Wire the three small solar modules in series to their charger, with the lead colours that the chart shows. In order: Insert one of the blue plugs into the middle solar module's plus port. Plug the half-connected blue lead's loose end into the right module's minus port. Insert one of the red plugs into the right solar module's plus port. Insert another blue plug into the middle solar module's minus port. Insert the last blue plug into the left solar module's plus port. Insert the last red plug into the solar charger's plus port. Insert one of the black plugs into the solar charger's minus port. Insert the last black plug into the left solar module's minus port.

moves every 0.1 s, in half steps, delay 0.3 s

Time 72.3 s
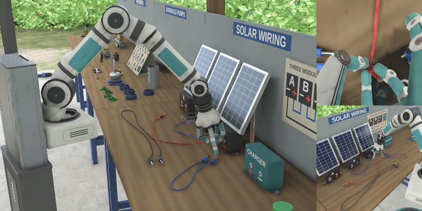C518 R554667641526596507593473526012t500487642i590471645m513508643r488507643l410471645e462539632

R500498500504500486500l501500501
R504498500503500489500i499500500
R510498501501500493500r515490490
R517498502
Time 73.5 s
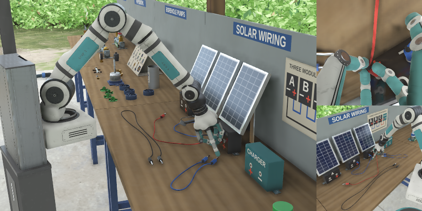C518 R555667641539591511588459525010t500486642i589471645m512504642r488504642l411471645e460537631

Rt500510495i502499499m490500498r510500497l498500499
Rt500507497i504499498m492503499r508503499l496499498
Rt500503499i507498497m494506501r506506501l493498496
Rt500500501i509497496m496509503r504509503l491497495
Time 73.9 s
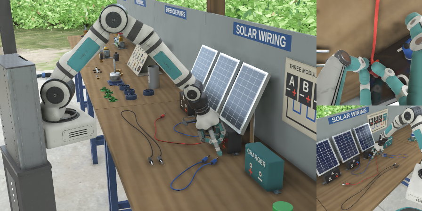C518 R557667641539591511588459525008t500487642i589471645m512503641r488501641l411471645e461538631

Rt500500501i510497495m497509503r504509503l490497494
Ri508497495l491497495
Ri506498496m496503500l494498496
R511506503i504499497m497502500r503502500l496499497
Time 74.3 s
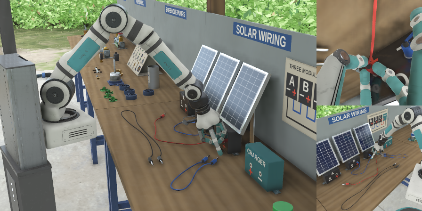C518 R558666642540591511588459525013t500483644i597468641m512507643r488505643l404469641e461538632

R503508501t500501499i506499495m501507502r499506502l496499497
R492508498t500495500i504499496m505512503r495512503l492497493
R478506494t500492501i506498495m506513503r494513503l491497492
R473502492m505513502r496513501l493498494
